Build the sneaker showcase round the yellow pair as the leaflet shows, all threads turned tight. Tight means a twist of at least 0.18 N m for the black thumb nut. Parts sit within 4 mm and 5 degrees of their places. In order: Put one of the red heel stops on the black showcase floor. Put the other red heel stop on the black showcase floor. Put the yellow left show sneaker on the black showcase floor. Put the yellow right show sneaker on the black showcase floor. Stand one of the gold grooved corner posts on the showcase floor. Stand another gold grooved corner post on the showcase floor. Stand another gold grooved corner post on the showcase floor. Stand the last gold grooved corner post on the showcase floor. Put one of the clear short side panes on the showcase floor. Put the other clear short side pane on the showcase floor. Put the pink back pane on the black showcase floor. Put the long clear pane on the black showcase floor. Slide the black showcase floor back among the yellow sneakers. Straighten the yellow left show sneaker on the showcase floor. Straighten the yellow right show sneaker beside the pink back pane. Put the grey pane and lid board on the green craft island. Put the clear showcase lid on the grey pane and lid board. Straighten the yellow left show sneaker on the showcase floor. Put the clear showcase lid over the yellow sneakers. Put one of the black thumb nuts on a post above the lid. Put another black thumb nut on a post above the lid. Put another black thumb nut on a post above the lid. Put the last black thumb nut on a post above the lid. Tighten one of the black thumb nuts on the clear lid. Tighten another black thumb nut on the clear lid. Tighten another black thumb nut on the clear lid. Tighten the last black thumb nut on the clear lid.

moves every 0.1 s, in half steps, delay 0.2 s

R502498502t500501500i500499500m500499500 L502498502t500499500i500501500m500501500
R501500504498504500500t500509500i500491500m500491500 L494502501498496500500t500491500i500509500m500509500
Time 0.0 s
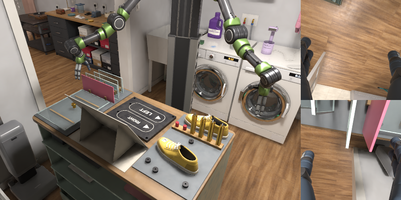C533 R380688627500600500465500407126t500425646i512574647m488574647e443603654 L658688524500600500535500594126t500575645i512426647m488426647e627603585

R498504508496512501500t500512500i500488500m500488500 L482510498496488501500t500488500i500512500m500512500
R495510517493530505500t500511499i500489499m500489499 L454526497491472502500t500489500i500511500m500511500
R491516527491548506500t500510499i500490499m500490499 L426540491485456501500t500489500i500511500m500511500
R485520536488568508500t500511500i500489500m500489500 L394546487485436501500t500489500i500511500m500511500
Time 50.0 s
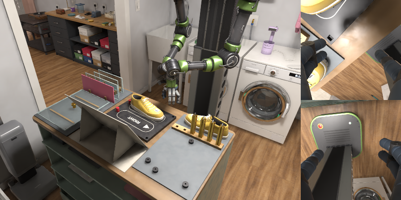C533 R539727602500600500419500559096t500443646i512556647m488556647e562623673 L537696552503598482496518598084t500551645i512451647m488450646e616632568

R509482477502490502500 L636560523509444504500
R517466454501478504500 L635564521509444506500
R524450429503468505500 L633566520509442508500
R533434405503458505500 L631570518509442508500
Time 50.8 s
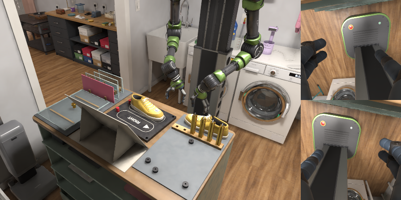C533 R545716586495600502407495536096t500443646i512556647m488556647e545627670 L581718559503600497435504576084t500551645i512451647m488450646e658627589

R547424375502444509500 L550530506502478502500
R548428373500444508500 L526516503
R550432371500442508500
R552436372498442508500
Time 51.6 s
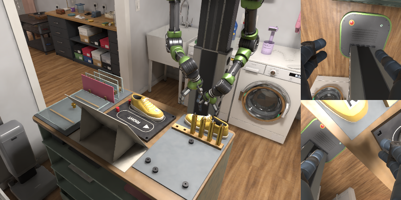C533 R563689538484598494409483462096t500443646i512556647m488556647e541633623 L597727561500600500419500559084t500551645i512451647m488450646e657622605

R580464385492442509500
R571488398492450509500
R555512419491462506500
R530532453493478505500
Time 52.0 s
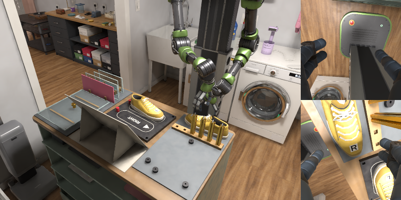C533 R577682516482597484429476433096t500443646i512556647m488556647e549625598 L597727561500600500419500559084t500551645i512451647m488450646e657622605

R509540484
R500530502498498500500
hold
R499504504
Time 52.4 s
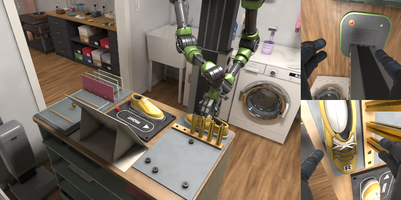C533 R582687507482596479440472425096t500443646i512556647m488556647e555618587 L597728561500600500419500559084t500551645i512451647m488450646e657622605

hold
hold
hold
hold
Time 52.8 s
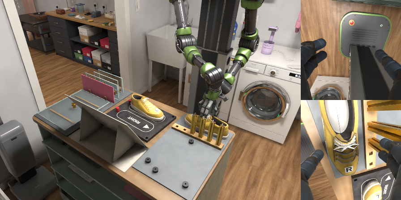C533 R582688507482596478440472425096t500443646i512556647m488556647e555618587 L597727561500600500419500559084t500551645i512451647m488450646e657622605

R499498506 L497500504
R499496506
L497500504
hold
hold
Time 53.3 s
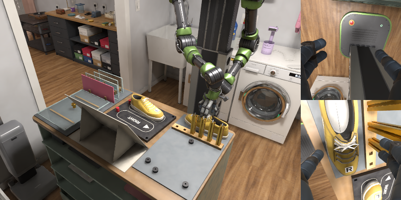C533 R582688507482596478439472425096t500443646i512556647m488556647e555619588 L597728561500600500419500559084t500551645i512451647m488450646e657622604

R500512502502502498500
R500530502
R500558502
R500576502
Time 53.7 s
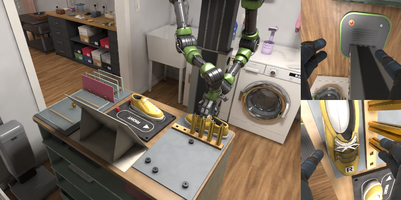C533 R582689507483596479439473426096t500443646i512556647m488556647e555619588 L597728561500600500419500559084t500551645i512451647m488450646e657622604

R500572502
R500554502
R502530502
hold
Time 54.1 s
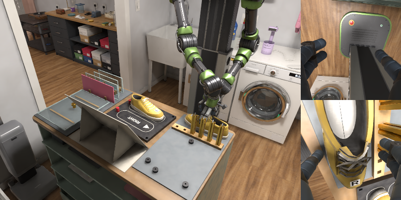C533 R582702507483596480439474426096t500443646i512556647m488556647e556616584 L597728561500600500419500559084t500551645i512451647m488450646e657622604

hold
hold
R499500504t500503500i500496500m500496500
R499502504498498500500t500511500i500488500m500488500
Ri500488500m500488500
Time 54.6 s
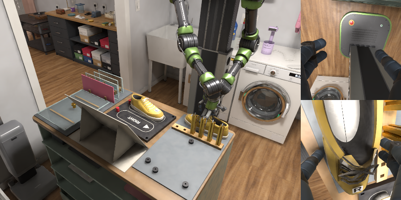C533 R582704507483596480439473426096t500443646i512556647m488556647e556615582 L597728561500600500419500559084t500551645i512451647m488450646e658622604

Rt500511500i500488500m500488500
R498500502t500498500i500488500m500488500
Rt500503500i500498500m500497500
Rt500513499i500495499m500493499
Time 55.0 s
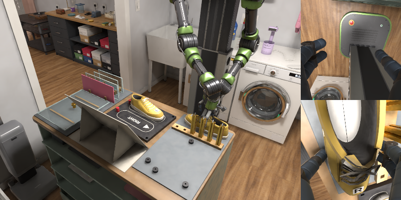C533 R582705507483596479439473425076t500452646i512544647m488545647e556615583 L597728561500600500419500559084t500551645i512451647m488450646e657622604

Rt500523498i500491499m500489499
Rt500522498i500488499m500486499
R500498502t500522497i500484498m500482498
Rt500521497i500483498m500481498
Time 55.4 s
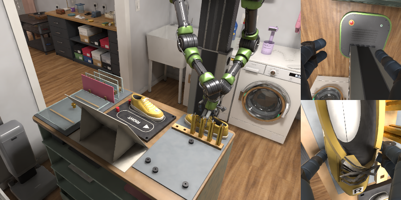C533 R582705507483596479439473425073t500453646i512542646m488543647e556615583 L597728561500600500419500559084t500551645i512451647m488450646e657622604

Rt500521497i500483498m500481498
hold
R500496502
R502482502500502498500
R500464502
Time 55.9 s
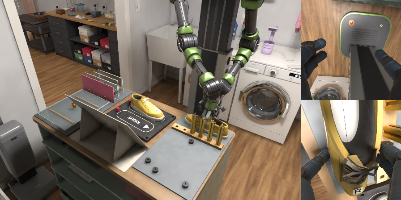C533 R582705507483596479439473425064t500457645i512538646m488539647e556615583 L597728561500600500419500559084t500551645i512451647m488450646e657622604

R490448508500490502500t500522496i500485498m500483497
R473442521497474505500
R452454537494450511500
R429472547489430512500
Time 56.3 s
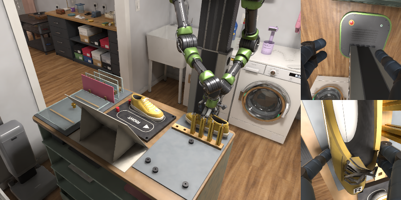C533 R582700507484596479440473425059t500460645i512535646m488537647e555617585 L597728561500600500419500559084t500551645i512451647m488450646e658622604

R413488546485416513500
R405496538483410513500
R398496522486408509500t500516497i500489498m500487498
R392494509491406504500t500514498i500491499m500489498
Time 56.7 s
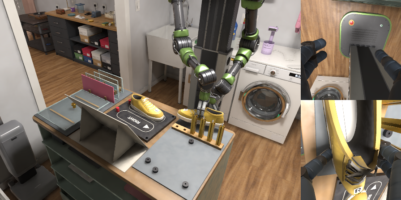C533 R571695514488594467474465410055t500462645i512534646m488535647e550625599 L597728561500600500419500559084t500551645i512451647m488450646e658622604

R388486500501404504500t500512498i500492499m500491498
R386476498507402505500t500511498i500493499m500492498
R385460495513402509500t500510499i500494499
R384446497515402509500m500493499 L500500502
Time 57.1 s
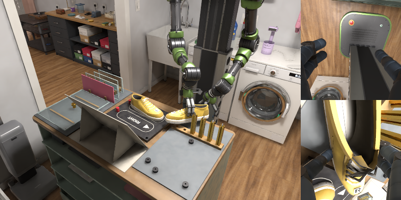C533 R553694516507591460528459413055t500462645i512533646m488534647e543629608 L597728561500600500419500559084t500551645i512451647m488450646e657622604

R384436499512404511500
R382430501510404512500t500512498m500492499
R382428501506402509500t500514498i500492499m500491499
R379430504505402507500m500490498
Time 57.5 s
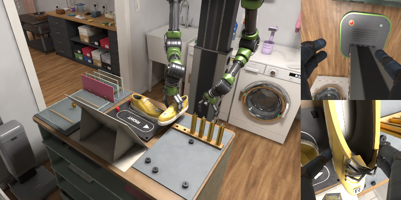C533 R532686515523594476574467442056t500461645i512533646m488535646e537628605 L597728561500600500419500559084t500551645i512451647m488450646e658623604

R378440506503402505500t500516497i500490498m500488498
R376452508502402502500
R376476510502400502500t500515497
R377502514502398502500
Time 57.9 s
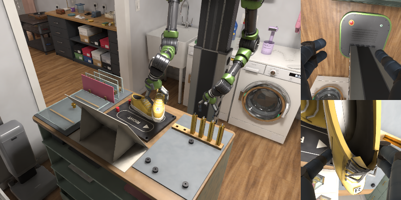C533 R511674516528596495596472493056t500462645i512534646m488535647e531626601 L597728561500600500419500559084t500551645i512451647m488450646e658622604

R388550520496404499500t500513498i500491499m500489498
R403590526491414496500i500492499m500490498
R429614527489434494500t500512498
R456614524491454494500
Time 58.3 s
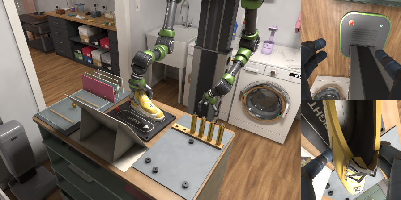C533 R489674518526596513582471550055t500462645i512533646m488535647e523624599 L597728561500600500419500559084t500551645i512451647m488450646e658622604

R480590516495476497500t500511498i500493499m500491498
R496562509
R502530502
hold
